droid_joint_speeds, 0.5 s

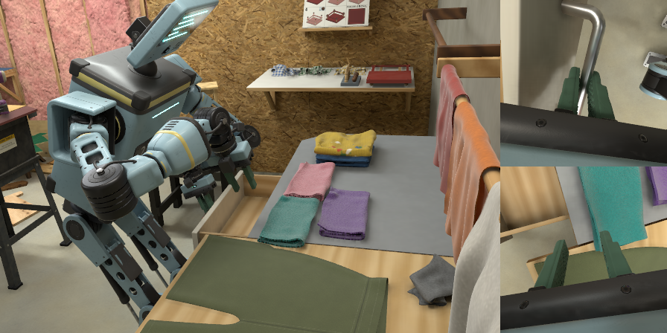R joints 104 52 -68 123 81 -85 -23, 469 -172 982, 25 26 -93, 97 1 26, 40. L joints 70 27 -105 141 12 -105 21, 242 70 753, 39 -9 -91, -92 -4 -39, 12. Torso joints 407. Base. Camera 895 -1268 1512, -32 87 -38, 94 32 -7

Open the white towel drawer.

[0.00, 0.00, 0.00, 0.00, 0.00, 0.00, 0.00, 0.63, -0.05, -0.03, 0.00, 0.02, 0.02, -0.05, 0.02, 0.95, 0.000, 0.000, 0.000, 0.000]
